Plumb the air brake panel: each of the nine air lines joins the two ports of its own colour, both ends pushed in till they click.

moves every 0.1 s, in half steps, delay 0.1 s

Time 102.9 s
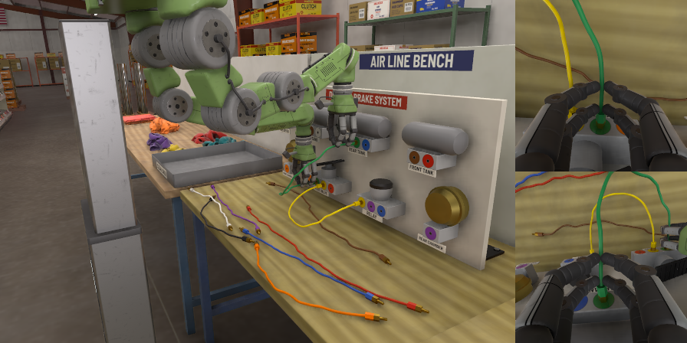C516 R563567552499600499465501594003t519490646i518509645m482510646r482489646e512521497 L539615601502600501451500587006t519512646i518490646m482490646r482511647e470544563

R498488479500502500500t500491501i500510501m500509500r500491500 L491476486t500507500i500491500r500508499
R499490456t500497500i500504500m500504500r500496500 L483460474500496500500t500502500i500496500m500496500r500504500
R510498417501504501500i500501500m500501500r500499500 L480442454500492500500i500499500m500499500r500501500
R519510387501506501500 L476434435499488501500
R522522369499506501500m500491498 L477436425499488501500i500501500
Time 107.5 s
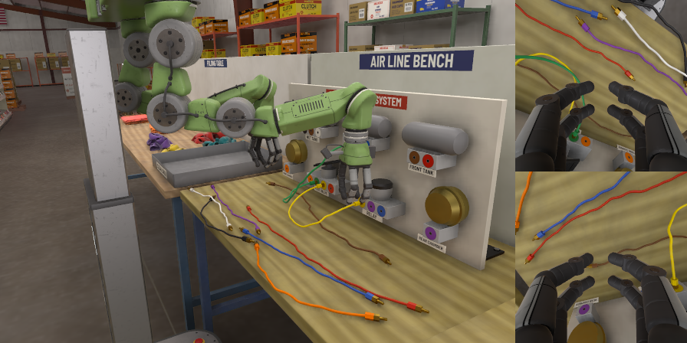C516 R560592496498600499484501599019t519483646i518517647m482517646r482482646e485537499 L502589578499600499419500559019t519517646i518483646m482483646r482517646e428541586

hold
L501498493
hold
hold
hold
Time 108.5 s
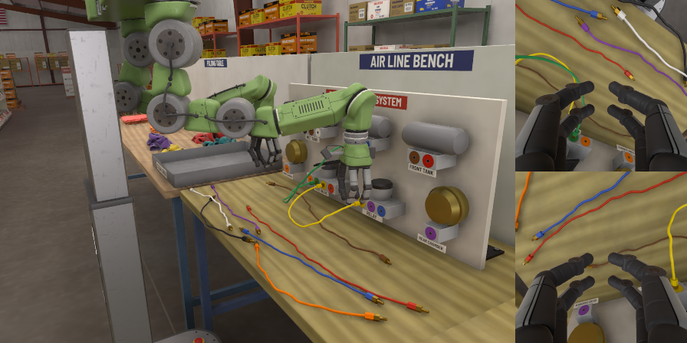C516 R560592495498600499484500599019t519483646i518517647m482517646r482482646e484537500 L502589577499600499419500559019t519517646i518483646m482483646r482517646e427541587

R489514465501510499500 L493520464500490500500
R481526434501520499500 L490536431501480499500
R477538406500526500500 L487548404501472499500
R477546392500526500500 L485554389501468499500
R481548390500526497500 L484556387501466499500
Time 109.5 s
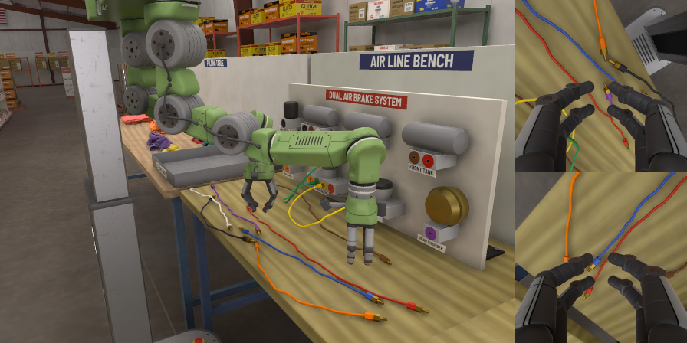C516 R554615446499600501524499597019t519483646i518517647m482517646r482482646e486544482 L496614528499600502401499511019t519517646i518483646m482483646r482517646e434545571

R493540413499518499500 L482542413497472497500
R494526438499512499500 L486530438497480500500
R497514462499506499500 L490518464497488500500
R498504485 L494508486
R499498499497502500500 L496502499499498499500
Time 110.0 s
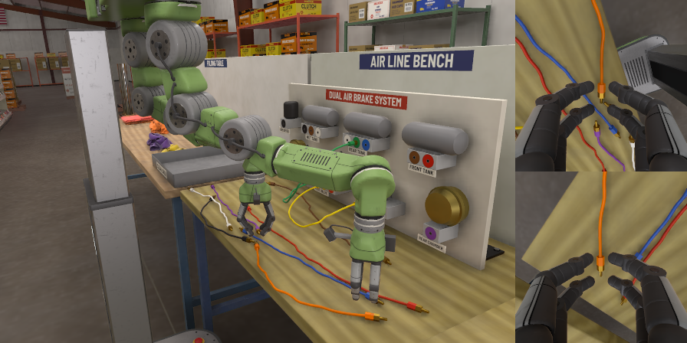C516 R553622431500600501533499594019t519483646i518517647m482517646r482482646e491544474 L494622513499600501400499495019t519517646i518483646m482483646r482517646e437545563

hold
R497498503499500499500
hold
hold
hold
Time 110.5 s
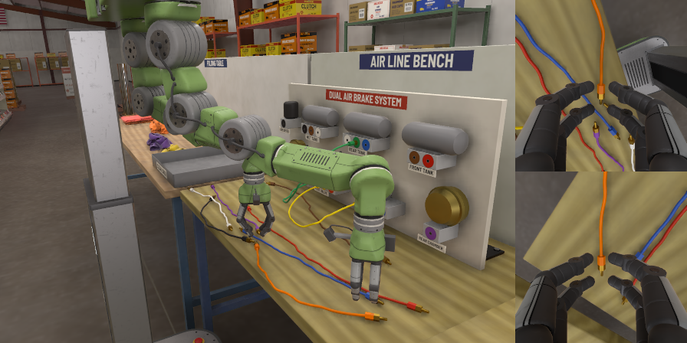C516 R553622431500600500534500594019t519483646i518517647m482517646r482482646e491544474 L494622513500600500400500495019t519517646i518483646m482483646r482517646e437545563

hold
R496496504 L497498503
R497496506 L496498504
L497498503
hold
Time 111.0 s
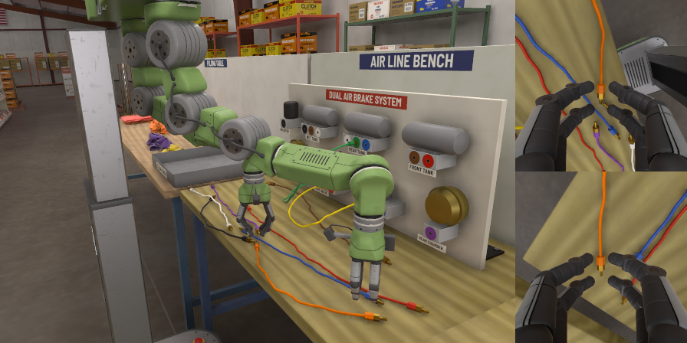C516 R553622432500600500534500594019t519483646i518517647m482517646r482482646e490544475 L494622513500600500400500495019t519517646i518483646m482483646r482517646e436545563

hold
hold
R489506503 L497508494
R480518507 L497518486500498500500
R472534510 L499532475500496500500
R466544510499500499500 L499546469
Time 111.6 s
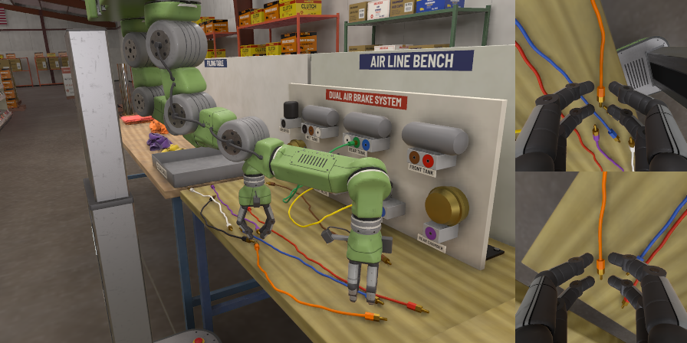C516 R551624432500600500533500594019t519483646i518517647m482517646r482482646e489546475 L494624511500600500400500494019t519517646i518483646m482483646r482517646e437545562

R473548508 L499548477501498499500
R486542503 L498542487
R493528502 L498530496
R496516502 L499518501
R499506501
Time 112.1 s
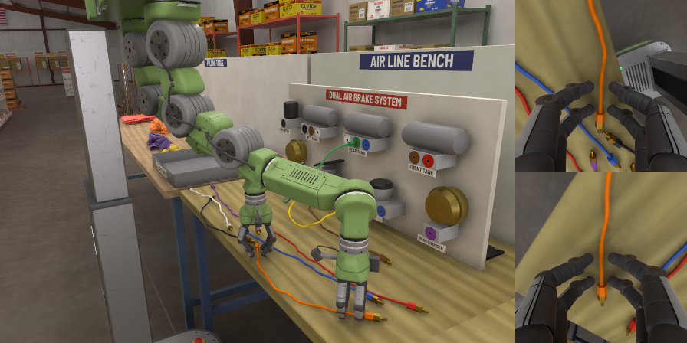C516 R547636433500600500533500594018t519483646i518517646m482517646r482482646e486550477 L494636506500600502400500492018t519517646i518483646m482483646r482517646e442546556

hold
Rt500501500 Lt500498500i500503499m500504499r500497499
Rt500502499i500497499m500497499r500503499 Lt500495498i500508497m500509497r500492497
Rt500506498i500491497m500491497r500509497 Lt500491497i500513495m500514495r500486495
R496506502t500512495i500483493m500483493r500517493 L499504501t500486495i500519492m500519492r500481492
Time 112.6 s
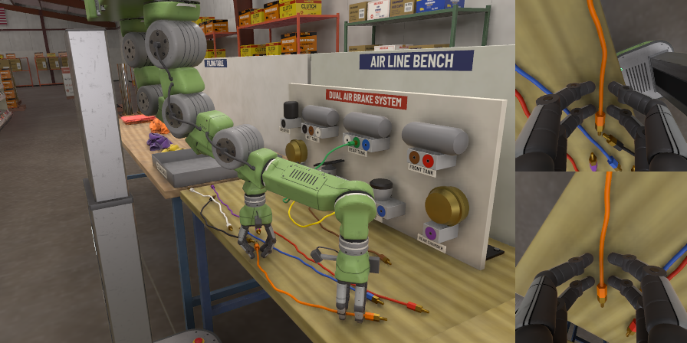C516 R547636433501600500533500594018t519483646i518517646m482517646r482483646e486550476 L494636506500600501400500492014t519516646i518486645m482487645r482515645e442546556

Rt500515494i500479490m500479490r500521490 L499504501t500487495i500517492m500517492r500482492
Rt500512495i500483492m500483492r500517492 Li500515494m500518492r500482492
Rt500510496m500483492 Lt500489496
R497500503t500510496r500517492 Li500515493m500518491r500482491
Rt500511496 L497500503i500516492m500519491r500481491
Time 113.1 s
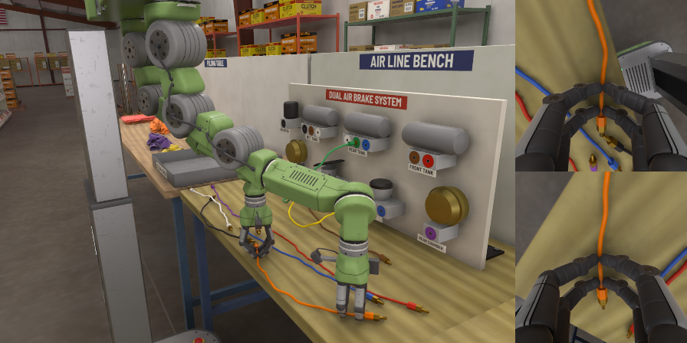C516 R547636433501600499534500594000t519491643i518506642m482508643r482491643e486551477 L494636506500600501400500492000t519509644i518494643m482492644r482509644e442547556

Ri500485493m500482492r500518492 Lt500488495r500480491
R497498503 L497500503m500519490
R497492503t500511495i500484492 L497494503i500517491m500520490r500479490
R497482503t500512495i500484492m500481491r500519491 L499482501t500487494
R496462504i500483492 L500462497i500518491e497498503
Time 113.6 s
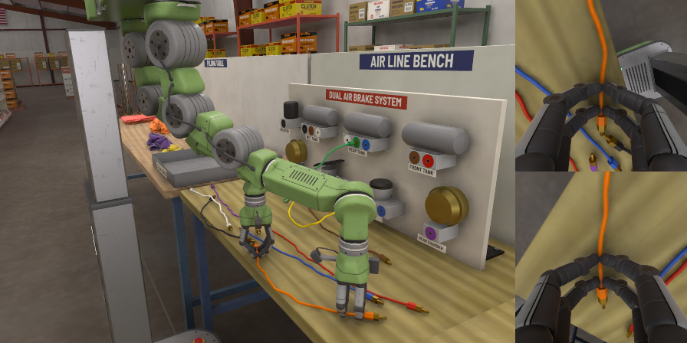C516 R546635434500600500533500594000t519491644i518506643m482508644r482491644e486550477 L494635506500600501400500492000t519508645i518494644m482492645r482509645e441546556

R493446507e494494503 L501448496m500521489r500479489e497492503
R491444510t500513494m500480490r500520490e494500503 L503446494e501482499
R491456510i500482491 L502456491r500478489
R495474506r500521490 L501474496i500519490
Rt500514493i500482490m500479489e500490500
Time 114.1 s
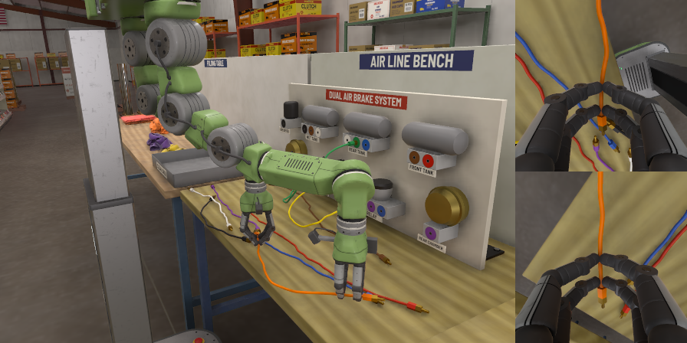C516 R545624435501600499534500594000t519491645i518506644m482508645r482491645e482550480 L495624505500600501400500492000t519508645i518494644m482492645r482509645e441544556

hold
Lt500486493
hold
hold
R496498502
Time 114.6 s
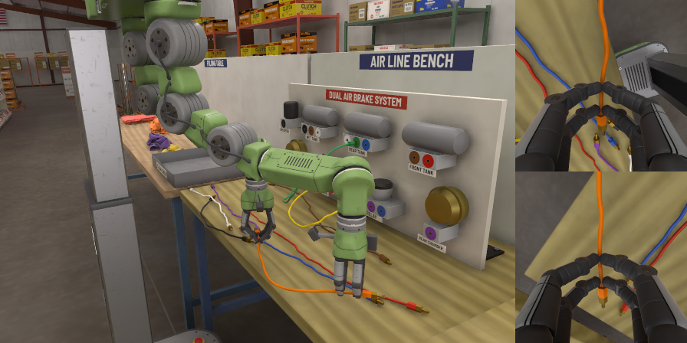C516 R545623435500600500533500594000t519491645i518506644m482508645r482492645e482549480 L496623505500600501400500492000t519508645i518494644m482492645r482509645e441543556

L497498500m500522489
hold
R499494504501496499500 L499494504500502500500
R503488514501488499500 L503486511500508500500
R509476532501476501500 L507472525499518499500
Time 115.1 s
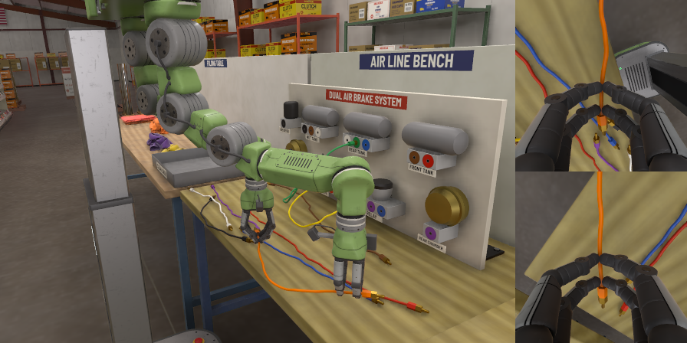C516 R545623436501600500531500595000t519491645i518506644m482508645r482492645e482549480 L496623505500600501400500494000t519508645i518494644m482493646r482509645e441543557

R515458557502460504500 L515454546497530500500
R516446577500452506500 L521444560499540501500
R513442593500452506500 L524444568500542500500
R509444600502456504500 L525450574500540500500
R503446603500462503500 L523458573500536500500
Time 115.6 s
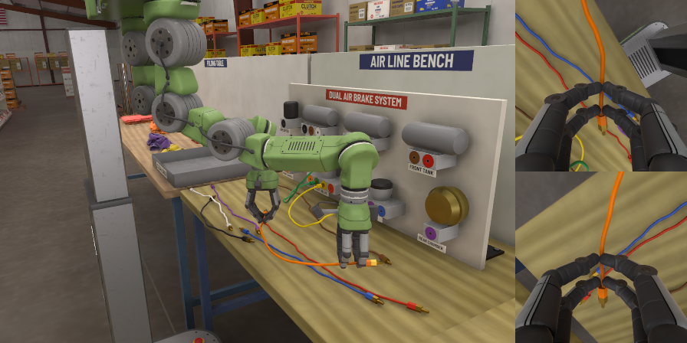C516 R549613452497600500498500600000t519491645i518506644m482508645r482492645e481547487 L501611517500600500402500521000t519508645i518494644m482493646r482509646e439543564

R498448606500466503500 L523464573500534500500
R494450608501472501500 L520470573501530501500
R489454609501478501500 L519476574501526501500
R485456611501482501500 L519480574500524500500
R482458614501484501500e481492529 L518486576501524499500
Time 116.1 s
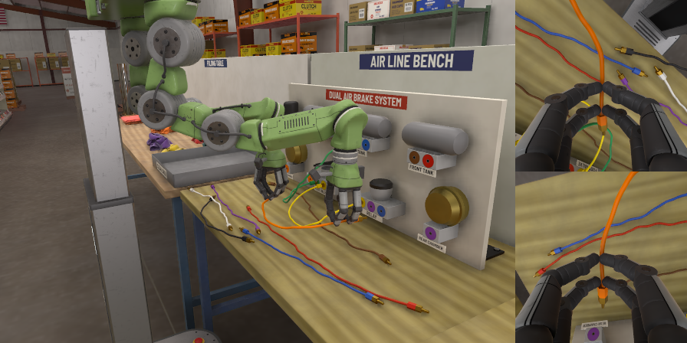C516 R549599480496600498469501595000t519491645i518506644m482508645r482492645e475543497 L507602537499600499413500550000t519508645i518494644m482493646r482509646e438542573

R480460614503488500500e484498526 L518488576501522499500
R478464613503490500500e487500523 L515492576501520501500
R477466614503492500500e490496523 L515494576501518501500
R474470617503494500500e494496524 L512500579501518499500
R473472619e497498524 L511500580501516499500e498508514
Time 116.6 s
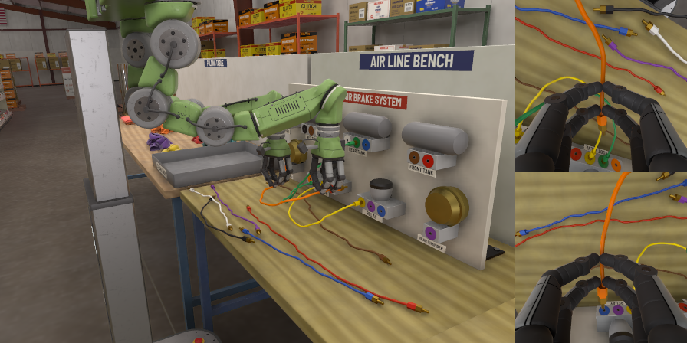C516 R543589511497600498458501591000t519491645i518506644m482508645r482492645e470542504 L512600558499600499425500566000t519508645i518494644m482493646r482509646e439544580

R471476617e501496525 L507502582501516499500e500502524
R471480617503500500500e503490527 L505506583500516500500e498504526
R470486619e506488529 L504510588500516500500e498510526
R469492620503500500500e505492518 L501510591501514499500e498514526
R470498619504502498500e512494538 L496512594501514499500e498506514
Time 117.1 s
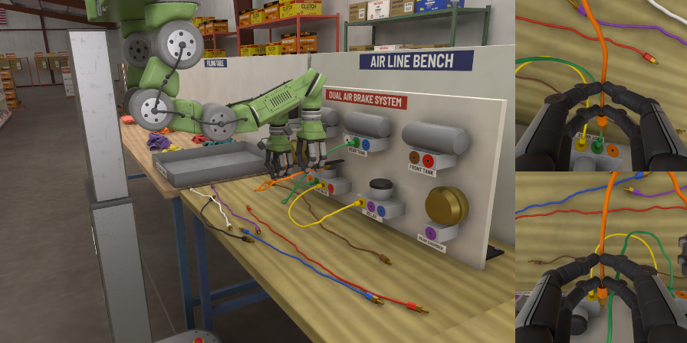C516 R536584542498600498456500590000t519491645i518506644m482508645r482492645e470540511 L514601580499600499436500577000t519508645i518494644m482493646r482509646e438546587

R470506619 L492514598503516500500
R473516619 L489516604501516499500
R474526617501500499500 L484520607501516499500
R477538611 L480522611501516499500
R479548609 L475522616501516499500
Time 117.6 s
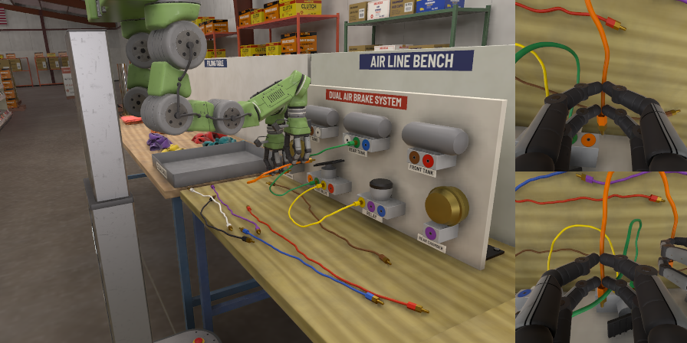C516 R529587574499600499457500590000t519491645i518506644m482508645r482491645e473539524 L512606607500600499448501585000t519508645i518494644m482493646r482509646e436549595

R483560601 L473524616503516500500
R489572595m500479489 L474526614503516500500
R495580582 L479526606501514501500
R503580565r500521489 L487524591501510499500
R508572545 L497518568501508499500
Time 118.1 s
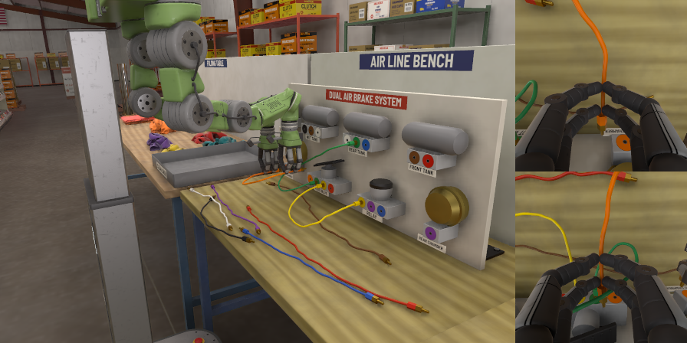C516 R525604601499600499457501590000t519491645i518506644m482508645r482491645e479542540 L505613638500600499461501592000t519508645i518494644m482493646r482509646e436552605

R509550522 L506510538
R509528505503500500500 L509502517
R506512497 L504498501503500500500
Ri500482490
L498498496
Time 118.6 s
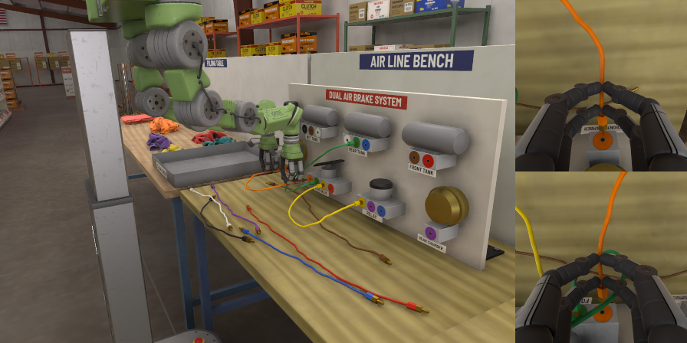C516 R527616608498600500457500590000t519491645i518506644m482508645r482491645e482543546 L506616649500600500465500594000t519508645i518494644m482493646r482509646e439552610

R499498499
hold
hold
R498500496 L501500496
R500500494
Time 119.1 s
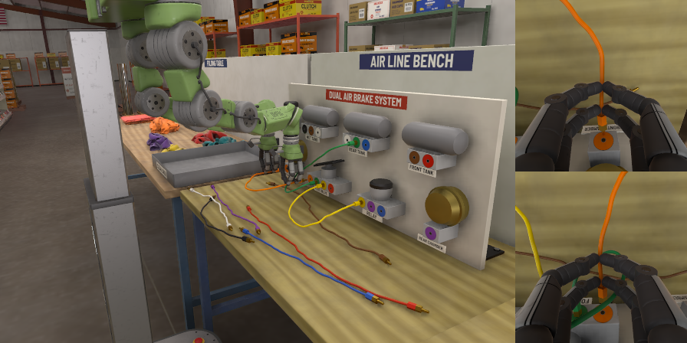C516 R527616608499600500457500590000t519491645i518506644m482508645r482491645e482543546 L506616649500600500464500593000t519508645i518494644m482493646r482509646e439552610

hold
hold
hold
hold
hold
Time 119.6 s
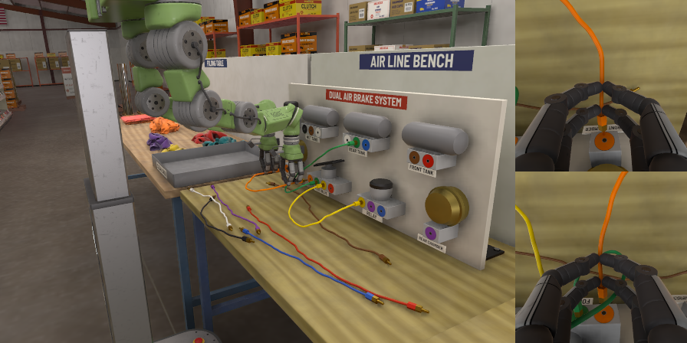C516 R527616607499600500457500590000t519491645i518506644m482508645r482491645e482543546 L506616649500600500464500593000t519508645i518494644m482493646r482509646e439552610

hold
hold
R503498500500498497500 L503498500500502500500
R506498503501498496500 L507496504
R509498505 L510496504
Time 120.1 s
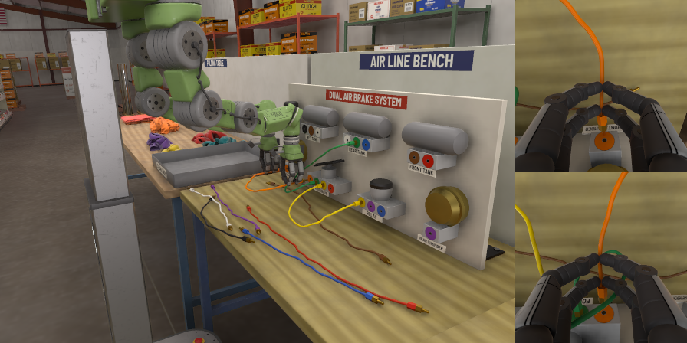C516 R527616607499600500456500590000t519491645i518506644m482508645r482491645e482543546 L507616649500600500465500594000t519508645i518494644m482493646r482509646e440552610

R509500505 L510498504501502499500
R509498502 L510498504
R507498501 L509498502
R509498502 L507498501
R507500501 L506498503
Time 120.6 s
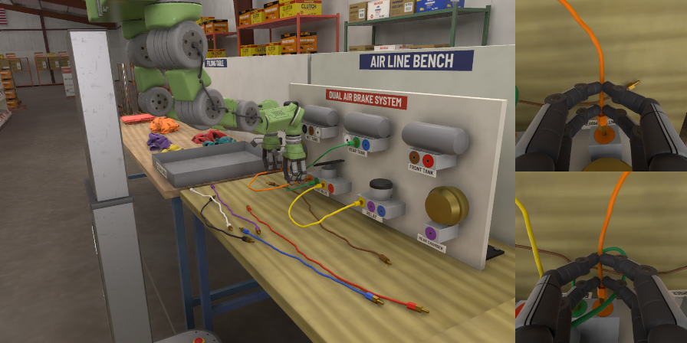C516 R530616609500600500456500590000t519491645i518506644m482508645r482491645e484542548 L510616651500600500466500594000t519508645i518494644m482493646r482509646e443550612

R504498501 L504496501
hold
hold
hold
R510500501 L510498504
